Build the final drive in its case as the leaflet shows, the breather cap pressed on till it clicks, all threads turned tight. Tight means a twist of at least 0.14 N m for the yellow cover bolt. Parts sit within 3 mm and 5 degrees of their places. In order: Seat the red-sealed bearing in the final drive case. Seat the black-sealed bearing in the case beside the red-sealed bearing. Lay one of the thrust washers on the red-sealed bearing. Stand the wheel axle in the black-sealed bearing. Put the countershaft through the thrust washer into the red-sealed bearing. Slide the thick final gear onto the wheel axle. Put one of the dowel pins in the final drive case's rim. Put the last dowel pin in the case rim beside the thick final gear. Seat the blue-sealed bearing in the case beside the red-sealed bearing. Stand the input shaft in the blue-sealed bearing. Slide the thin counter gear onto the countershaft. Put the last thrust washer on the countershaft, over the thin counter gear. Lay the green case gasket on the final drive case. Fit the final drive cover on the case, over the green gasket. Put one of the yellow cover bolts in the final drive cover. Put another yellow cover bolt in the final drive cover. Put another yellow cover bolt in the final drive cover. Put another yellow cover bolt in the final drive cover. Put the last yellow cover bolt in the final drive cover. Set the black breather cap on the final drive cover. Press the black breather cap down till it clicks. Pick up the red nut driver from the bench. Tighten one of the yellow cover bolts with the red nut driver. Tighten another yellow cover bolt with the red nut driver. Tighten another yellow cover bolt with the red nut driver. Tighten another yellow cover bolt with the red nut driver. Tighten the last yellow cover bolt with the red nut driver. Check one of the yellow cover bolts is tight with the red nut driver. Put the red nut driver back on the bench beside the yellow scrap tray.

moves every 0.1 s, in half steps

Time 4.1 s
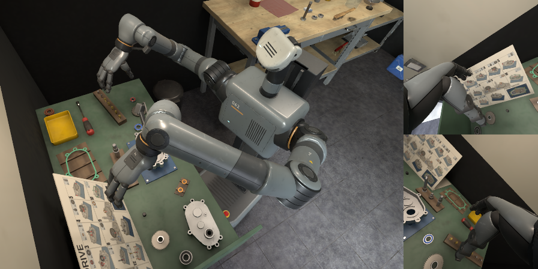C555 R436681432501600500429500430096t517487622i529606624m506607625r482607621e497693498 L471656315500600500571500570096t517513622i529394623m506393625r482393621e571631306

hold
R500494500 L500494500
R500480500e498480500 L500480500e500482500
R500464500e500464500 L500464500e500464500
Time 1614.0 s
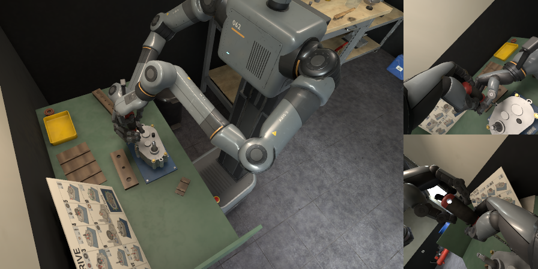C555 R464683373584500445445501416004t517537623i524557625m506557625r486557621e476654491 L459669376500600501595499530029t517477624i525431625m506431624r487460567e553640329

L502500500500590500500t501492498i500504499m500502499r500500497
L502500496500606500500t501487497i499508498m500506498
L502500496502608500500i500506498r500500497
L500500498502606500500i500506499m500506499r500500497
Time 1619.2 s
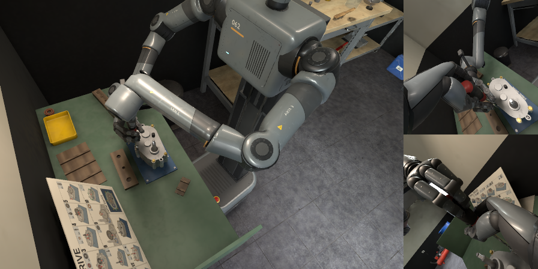C555 R464683373584500445445501416004t517536624i524557625m506557625r486557621e476654491 L458670376501600499551499414029t517476622i526430624m506431623r487460563e551628324

L504500502502394502500t500507501r500500503e549548488
L500500504500394502500t500503501m500497501
L496498504500392502500t500496500i500502500m500502500e508548521
L496500504500390502500t500493500i500504500m500504500
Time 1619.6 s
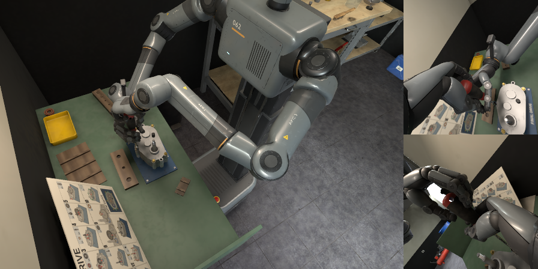C555 R464683373584500445445500416004t517536624i524557625m506557625r486557621e476654491 L459669376501600501597499477040t517481624i526425624m506425624r487460566e558638324

L500500502500398502500
L500498500498438502500t500496500i500504500m500504500
L500498500t500498500i500504500m500504500
Lt500498500
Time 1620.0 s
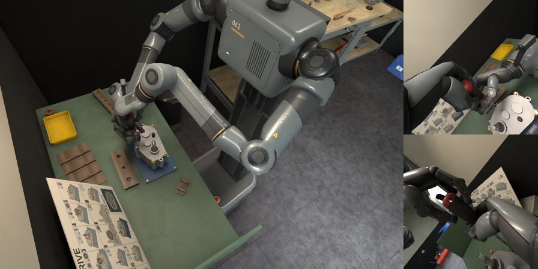C555 R464683373584500445445500416004t517536624i524557625m506557625r486557621e476654491 L459669376500600501597500525030t517476624i526429624m506430624r487460566e554642330

L500500500500504500500i500499500m500500499
L500500500t501492498i500501500m500501499r500500499
L500500500500510500500t501487497i500503499m500504499r500500497
L502500500500548500500i500505499m500505499
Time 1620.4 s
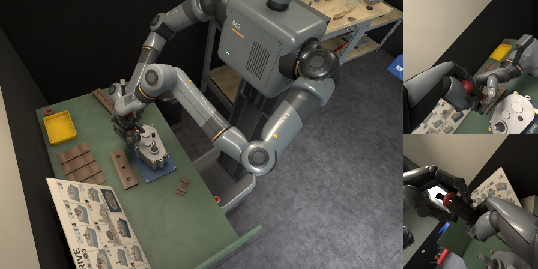C555 R464683373584500445445501416004t517536624i524557625m506557625r486557621e476654491 L459669376500600500598500521028t517474623i526429625m506430624r487460565e555642329

L502500500500586498500i499507499m500507499r500500497
L502500496500602500500r500500497
L500500496502606500500t500489497m500506498
L500500498502606500500r500500497
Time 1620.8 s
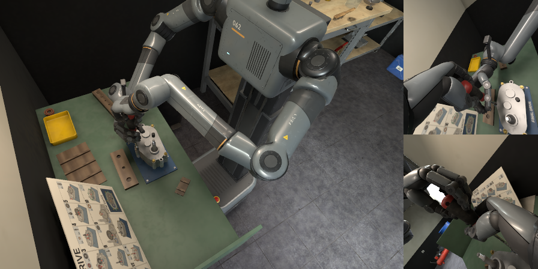C555 R464683372584501445445501416004t517536624i524557625m506557625r486557621e476654491 L459669376501600500588499452027t517474623i526430625m506432624r487460562e558635322

L498500500502606500500t500491498i500504499m500504499
L498500500502608500500t500497500i500501500m500501500r500500501
L500498500502600500500t500501500i500499500m500499500
L502498502502564500500t500501500i500499500m500499500
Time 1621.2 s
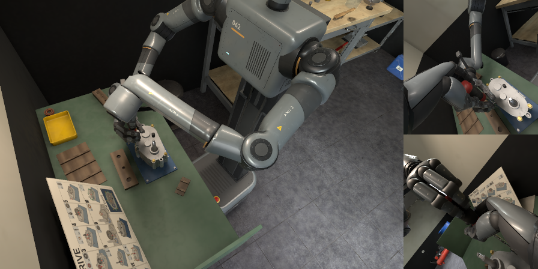C555 R464683373584500445445501416004t517536624i524557625m506557625r486557621e476654491 L459669376499600500529500404028t518475624i526429625m506431624r487460561e547628327

L502500502500518498500t500502500i500498500m500498500
L502500500498460498500t500502500i500498500m500497500
L502500498498412500500t500505500i500495500m500494500r500500501
L504500498500394500500i500496500r500500503
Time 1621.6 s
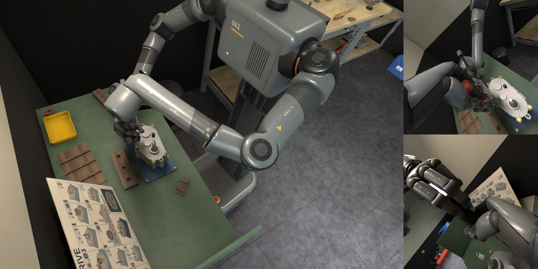C555 R464683373584500445445501416004t517536624i524557625m506557625r486557621e476654491 L459670376501600499550499413034t517478624i526426625m506428624r487460562e551629324

L504498502502394500500t499504500i500498500r500500504
L500500504502394502500
L498500504500392502500t500497500i500502500m500502500r500500502
L498500504500390500500t500494500i500505500m500505500
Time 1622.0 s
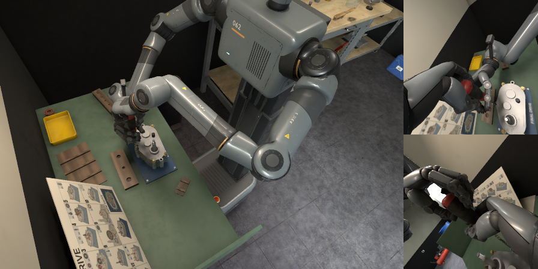C555 R464683373584500445445501416004t517536624i524557625m506557625r486557621e476654491 L459670376501600501597499475040t517481624i526424625m506425624r487460566e558635322

L500500502498396502500r500500501
L500498502498432502500t500496500i500505500m500504500
Lt500501500i500501500m500499500
Lt500496499i500503499m500502499r500500499
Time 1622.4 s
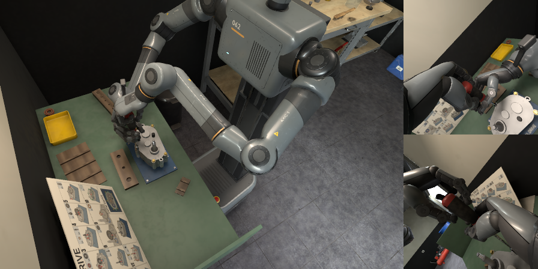C555 R464683373584500445445500416004t517536624i524557625m506557625r486557621e476654491 L459669376501600501597499525029t517476624i526429625m506430624r487460567e554639328

Lt501490498i500505499m500505499r500500497
Lt501487497i500506499m500507499
Lt501491498m500504499r500500497
L500500502500506500500t500494499r500500497
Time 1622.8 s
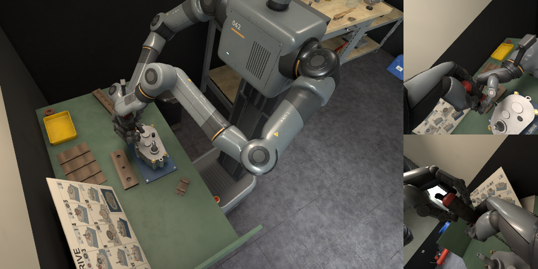C555 R464683373584500445445501416004t517536624i524557625m506557625r486557621e476654491 L459669376501600500597499525024t517472623i526430624m506432624r487460564e554639328

L500500502500544500500m500502499r500500497
L500500500500588500500r500500497
L502500498500606500500t500492498r500500497
L502500496502608500500t500491498i500506499m500503500
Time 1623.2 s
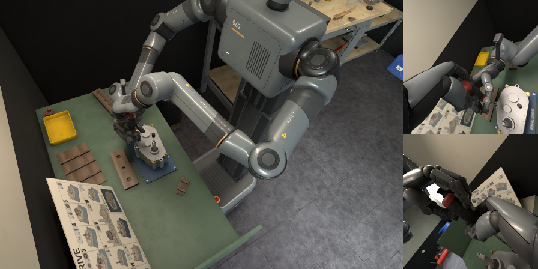C555 R464683373584500445445500416004t517536624i524557625m506557625r486557621e476654491 L459669376501600499596499472025t518473623i526431624m506433623r487460560e557634322

L500500498502606500500t499490498r500499497
L498498500502602500500t499492498i500505499r500499498
L498498502502604500500t499497499i500502499m500501499r500499500
L500498500502604500500t499501500i500500499m500500499r500501502
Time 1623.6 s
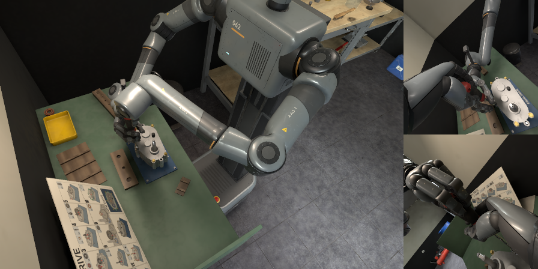C555 R464683373584500445445500416004t517536624i524557625m506557625r486557621e476654491 L459669376500600499549499413024t520472623i526431624m506432624r487459557e551627323

L500498502504574500500t498502500i500498500m500499499
Lt496503500i500497501m500499500
L500500500500470498500t497502500i500496501m500498500
L502500498498418498500t498505500i500495500m500496500
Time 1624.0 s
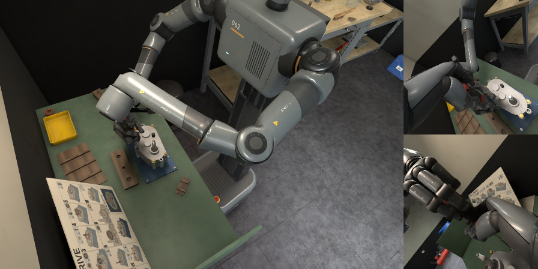C555 R463683373584500445445501416005t517536624i524557625m506557625r486557621e476654491 L458669376500600500529500404030t519475623i526429625m506429624r487460559e547626326

L504500498498398500500t498507500m500494500r500500503e563524461
L504500500500396502500r500500505e551546484
L502502504500394502500m500498500r500500506
L498500504500392502500
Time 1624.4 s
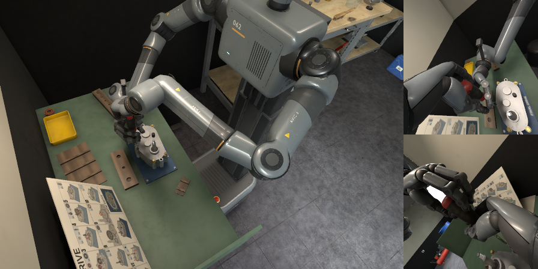C555 R464683372584501445445501416004t517536624i524557625m506557625r486557621e476654491 L459669376501600500588499453041t517482623i526425624m506424624r487460564e557633322

L498500504500392502500
L498500502500392500500r500500501
L500500500500422502500r500500501
L500500500498466502500
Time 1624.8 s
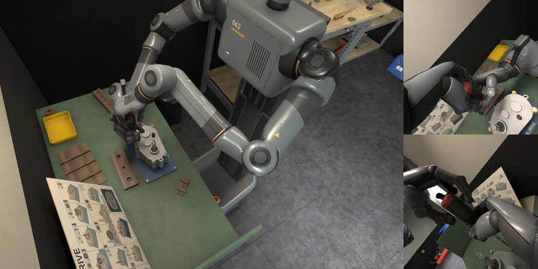C555 R464683373584500445445500416004t517536624i524557625m506557625r486557621e476654491 L459669376500600501597500523041t517482623i526425624m506424624r487460566e554640328

hold
hold
L502500500
hold
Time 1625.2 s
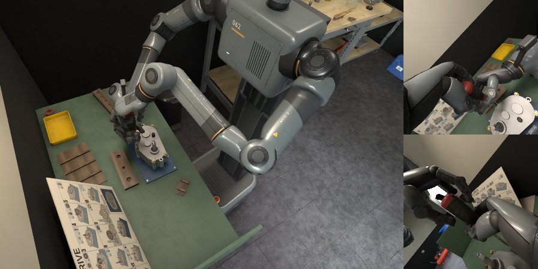C555 R464683373584500445445501416004t517536624i524557625m506557625r486557621e476654491 L459669376500600501596500526041t517482623i526425624m506424624r487460567e554641329

R500500502500496500500
R500502502500484500500
R500502502500474500500
R500502502500468500500
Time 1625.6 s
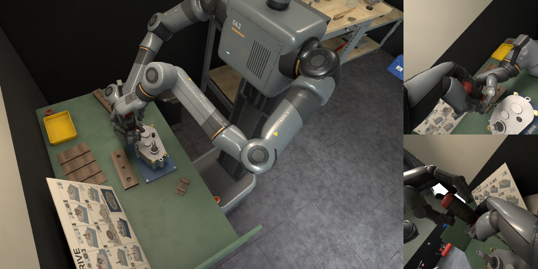C555 R464684373589500455455500411004t517536624i524557625m506557625r486557621e473652487 L459669377500600500596500526041t517482623i526425624m506424624r487460567e554641329

R500502502500472500500
R500500502500484500500
hold
hold
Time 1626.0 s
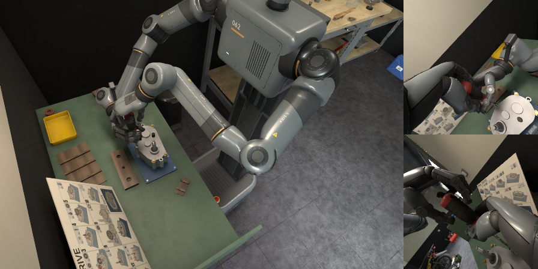C555 R464684374594500467467500406004t517536624i524557625m506557625r486557621e470651481 L459669376500600500596500526041t517482623i526425624m506424624r487460567e554641329

hold
hold
L500500498500520500500
L500500498500536500500t500498500i500502500m500502500
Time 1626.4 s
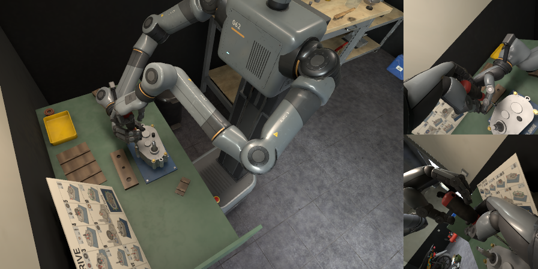C555 R464684374594500467467500406004t517536623i524557625m506557625r486557621e470651481 L459669376500600500598500520041t517482623i526425624m506424624r487460567e555640328

L500498498500528500500t500492500i499507500m500507500
Lt500495501i500505501m500505501
L500498502500504500500t500496500i500501500m500501500r500500499
L500500502500504500500t499500500i500501500m500501500r500500501
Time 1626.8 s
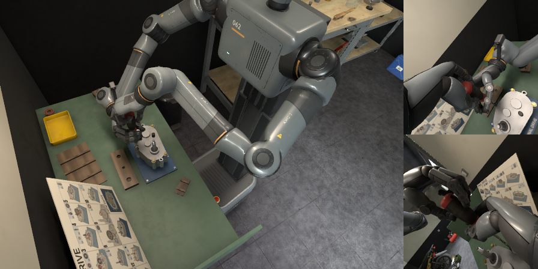C555 R464684374594500467467500406004t517536623i524557625m506557625r486557621e470651481 L459669376500600500600500507031t517477624i526430625m506429625r487460567e556639326

L500500500500504500500t500495500i499506500m500505500r500500501
L500500498502508500500t500496500i500505500m500504500r500500501
L502500500502530500500t500495500i500505500m500505500
L502500500500554500500t500496499i500501499m500501499r500500499
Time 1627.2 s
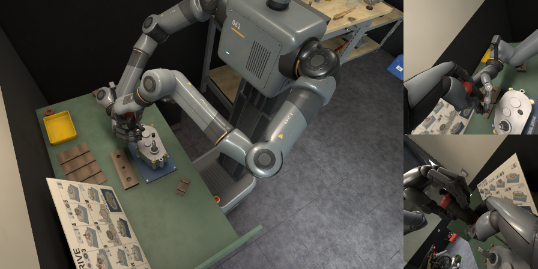C555 R464684374594500467467500406004t517536624i524557625m506557625r486557621e470651481 L459669376500600501600500496026t517475624i525433625m506432625r487460567e557638325

L500498498500566500500t500490497i500504498m500504498r500500497
L500498500500568500500t501484496i499507498m500506498
L500498498502566502500t500486496m500506498r500500497
L500498500502562502500t499486496i499509498m500506498r500500497
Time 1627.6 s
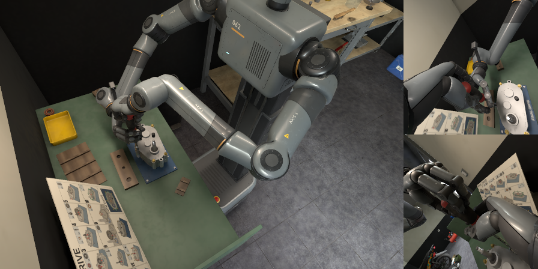C555 R464684374594500467467500406004t517536624i524557625m506557625r486557621e470651481 L459669376500600500589500454023t519472623i525432625m506433624r487460565e558633322

L500498500500540500500t498487496i499509498r500500497
Lt496488497r500500497
Lm500507498r500500497
hold
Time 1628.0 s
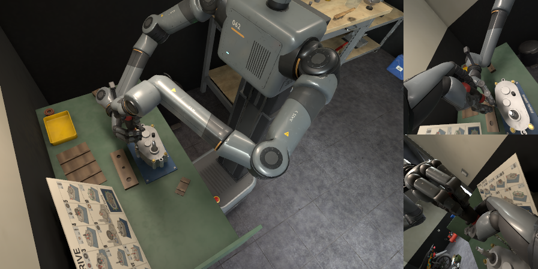C555 R464684374594500467467500406004t517536624i524557625m506557625r486557621e470651481 L459669376500600500576500435022t520472623i525434624m506433624r487460561e556631322

Lt497490497i500505498m500505498
L500498498t499497499i500501499m500502499r500500501
Lt501500500i500499500m500499500
L500498498t500501500i500498500m500499500
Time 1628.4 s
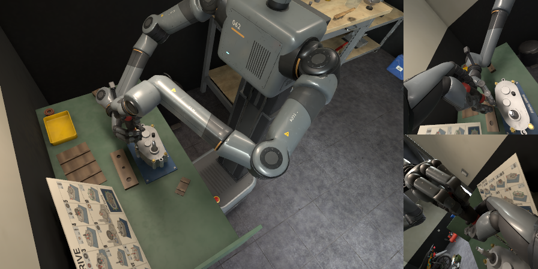C555 R464684374594500467467500406005t517536624i524557625m506557625r486557621e470651481 L459669376500600500576500435024t520473623i525433624m506432624r487460560e556631322

Lt500502500i500498500m500498500
Lt499502500i500498500m500497500
Ri500499500 Lt499506500i501494500m500494500r500500501
Lt498508500i501492500m500493500r500500503
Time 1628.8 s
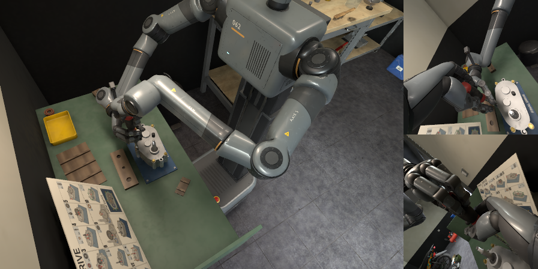C555 R464684374594500467467500406004t517536623i524557625m506557625r486557621e470651481 L459669376500600500576500434032t520477624i526429624m506427624r487460561e556631322

Lt498507500m500496500r500500504
Lt498504500i500497500m500498500r500500504
Lr500500503
Lt499501500r500500502
hold
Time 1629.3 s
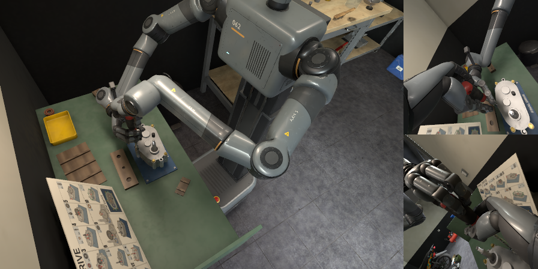C555 R464684374594500467467500406004t517536623i524557625m506557625r486557621e470651481 L459669376500600500576500434042t517482624i526424624m506424624r487460566e556631322

hold
L500500500500470500500
L500502500500438500500
L502500502500428500500
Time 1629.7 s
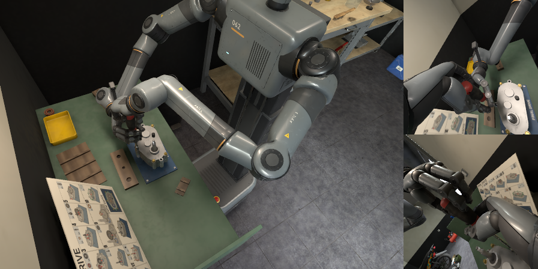C555 R464684374594500467467500406004t517536623i524557625m506557625r486557621e470651481 L459669376500600500588500453042t517482624i526424624m506424624r487460566e558633321

L502500502500432500500
L498498502500456502500
L498500502
hold
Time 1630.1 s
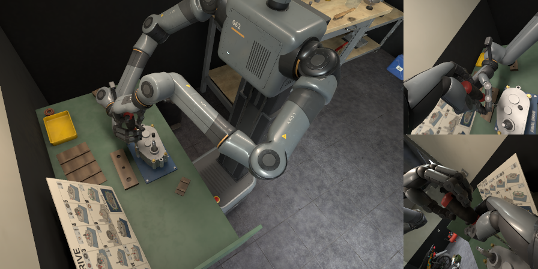C555 R464684374594500467467500406004t517536623i524557625m506557625r486557621e470651481 L459669376500600501599500484042t517482624i526424624m506424624r487460566e558636323

hold
hold
hold
hold
L500500500500476500500
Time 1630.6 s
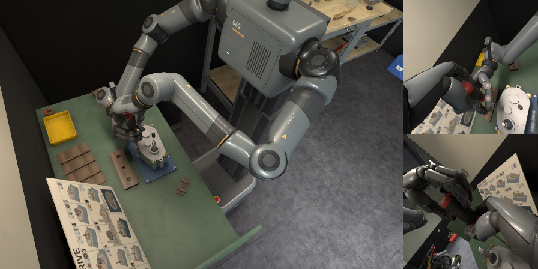C555 R464684374594500467467500406004t517536623i524557625m506557625r486557621e470651481 L459669376500600500599500484042t517482624i526424624m506424624r487460566e558636323

L500500498500456500500t500497500i500502500m500502500
L502500500500468500500t500492500i499507500m500508500
L502500502500492500500t500488500i499511500m500512500
L500500500t500489500i499511500m500512500
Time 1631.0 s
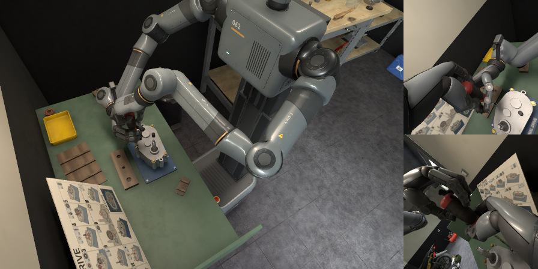C555 R464684374594500467467500406004t517536623i524557625m506557625r486557621e470651481 L459669376500600501600500504029t517476624i526430624m506431625r487460566e557639325

L500500498500504500500t500490500i499510500m500507500
Lt500497499i500499500m500501499
L500502500500508500500t501490497i500500499m500502498r500500497
L500502500500530500500t501485495i500503498m500506497
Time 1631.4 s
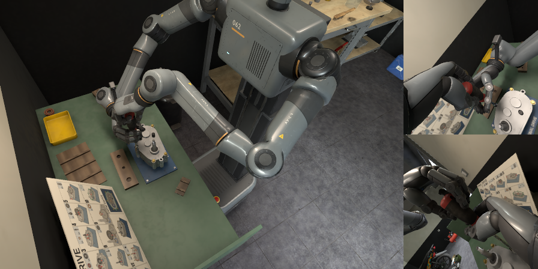C555 R464684374594500467467500406004t517536623i524557625m506557625r486557621e470651481 L459669376500600501600500501025t517474624i525433625m506432625r487460566e557638325

L500500500500552500500t501488496i500504498m500506497r500500497
L500498498500562500500t500487497i499508498m500510497r500500497
L500498498500566500500t498486496i499509498r500500497
L500498500500566500500t496485496i499510498
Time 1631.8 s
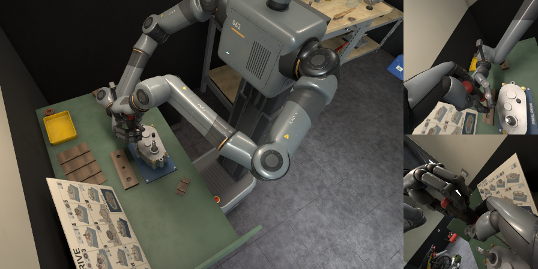C555 R464684374594500467467500406004t517536623i524557625m506557625r486557621e470651481 L459669376500600500591500458022t521472623i525433624m506434624r487460562e558634322

L500498500500560500500r500500497
L502498502502538500500t495484496
Lt494484496r500499497
Lt496487496m500505498
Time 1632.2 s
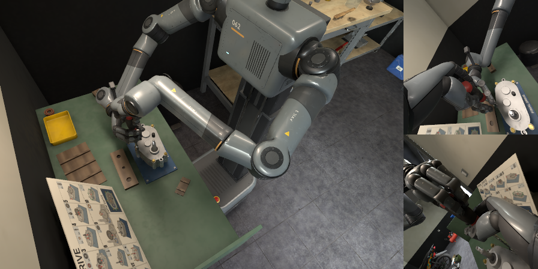C555 R464684374594500467467500406004t517536623i524557625m506557625r486557621e470651481 L459669376500600501576501435021t519472623i525433625m506436624r487460559e556631321

L500498500500502500500t497485496m500506498
L500498500t497484495r500499499
hold
Lt497488496i500508498m500505498
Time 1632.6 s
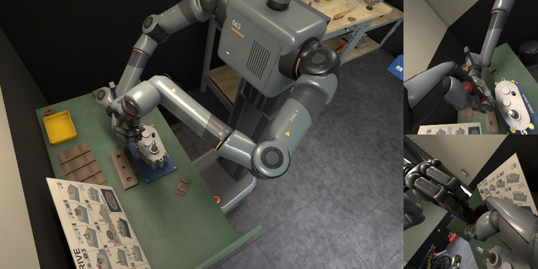C555 R464684374594500467467500406004t517536623i524557625m506557625r486557621e470651481 L459669376500600501575500434023t519473624i525432625m506435624r487458557e556630321

L500500500t499496499i500503499m500502499
Lt500501500i500499500m500499500r500501501
Lt500501500
Lt500501500i500498500m500498500
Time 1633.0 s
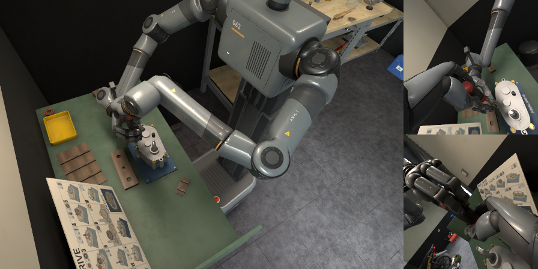C555 R464684374594500467467500406004t517536623i524557625m506557625r486557621e470651481 L459669376500600501575501434026t519475624i526431625m506434625r487459558e556630321

Lt500502500i500498500m500497500
Lt499505500i501494500m500493500r500500501
Lt499508500i501493500m500491500r500501505
Lt498506500i500495500r500501506
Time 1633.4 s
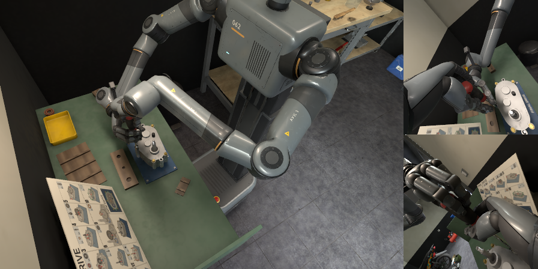C555 R464684374594500467467500406004t517536623i524557625m506557625r486557621e470651481 L459669376500600501575501434039t518481624i526424625m506426625r487460561e556630321

Lr500501506
Lr500500504
Lr500500503
hold
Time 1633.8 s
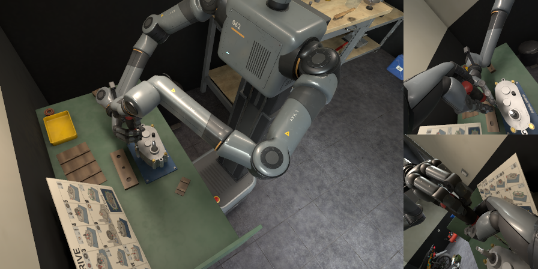C555 R464684374594500467467500406004t517536623i524557625m506557625r486557621e470651481 L459669376500600501575501434042t517483624i526424625m506424625r487460566e556630321

hold
L500500500500468500500
L500500500500438500500
L502500500500428500500
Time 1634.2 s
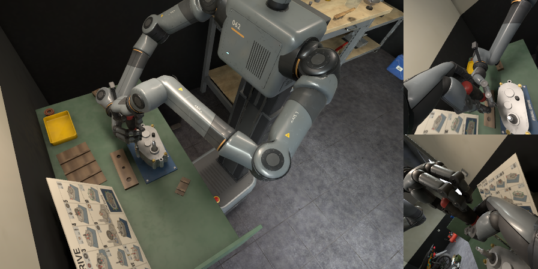C555 R464684374594500467467500406004t517536623i524557625m506557625r486557621e470651481 L459669376500600501591500459043t517483624i526424625m506424625r487460566e558632321

L502500502500432500500
L500500502500456500500
hold
hold
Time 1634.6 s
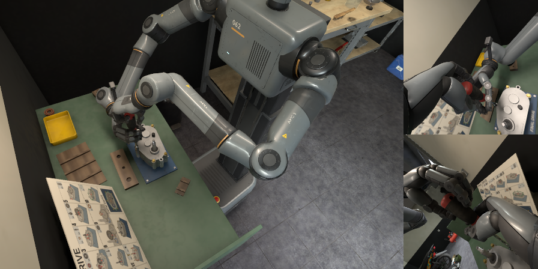C555 R464684374594500467467500406004t517536623i524557625m506557625r486557621e470651481 L459669376500600501599500484043t517483624i526424625m506424625r487460566e558636323

hold
hold
hold
hold
hold
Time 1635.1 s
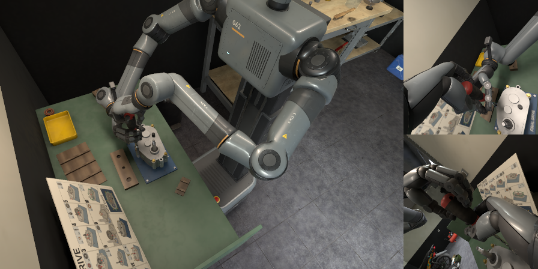C555 R464684374594500467467500406004t517536623i524557625m506557625r486557621e470651481 L459669376500600501599500484043t517483624i526424625m506424625r487460566e558636323

hold
hold
hold
hold
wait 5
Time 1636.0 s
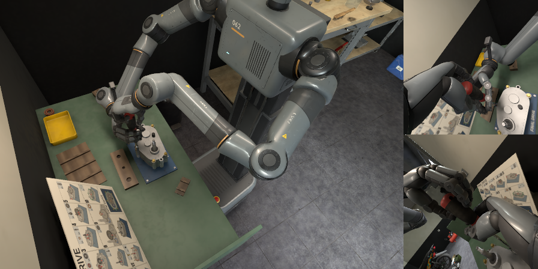C555 R464684374594500467467500406004t517536623i524557625m506557625r486557621e470651481 L459669376500600501599500484043t517483624i526424625m506424625r487460566e558636323

L502500500500498500500t500499500i500501500
L500500500500496500500t500494500i499507500m500506500
L500500502500496500500t500488500i499512500m500512500
Lt500488500i499513500m500512500
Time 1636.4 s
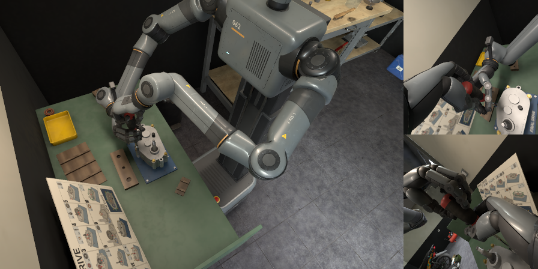C555 R464684374594500467467500406004t517536623i524557625m506557625r486557621e470651481 L459669376500600501599500486027t517476624i525432625m506431625r487460566e558636323

Lt500489500m500511500
L502500500500502500500t500500499i500502499m500501499
L502504498500508500500t500494498i500505498m500503498r500500499
L500504498500532500500t501486496i499511497m500507497r500500497
